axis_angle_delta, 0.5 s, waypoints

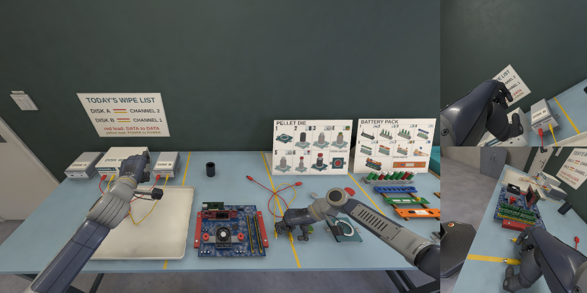R 411 -269 17, -24 8 -97, 31 95 0, 34, tips 15 13 109, 15 80 110, 7 43 74, -10 40 66, -21 39 59. L 562 271 242, 67 6 -74, -74 -7 -67, 15, tips 17 -25 106, 17 -69 107, 6 -43 75, -10 -40 66, -21 -39 60. Base. Head 0 37. Camera 120 0 682, 79 0 -61, 0 -100 0

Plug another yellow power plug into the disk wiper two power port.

right position: 0.8 -0.3 0.9; rotation: 0.01 0.30 0.95 6.4; gripper: 1.6; thumb: 0.2 1.3 -0.2; index: 0.2 -1.2 -0.2; middle: 0.0 0.0 0.0; ring: 0.0 0.0 0.0; little: 0.1 0.0 -0.1
left position: 0.0 0.0 0.0; rotation: -0.56 -0.62 0.54 0.3; gripper: 1.6; thumb: 0.0 0.0 0.0; index: 0.0 0.0 0.0; middle: 0.0 0.0 0.0; ring: 0.0 0.0 0.1; little: 0.1 0.0 0.0
base: 0.0 -0.1 0.0
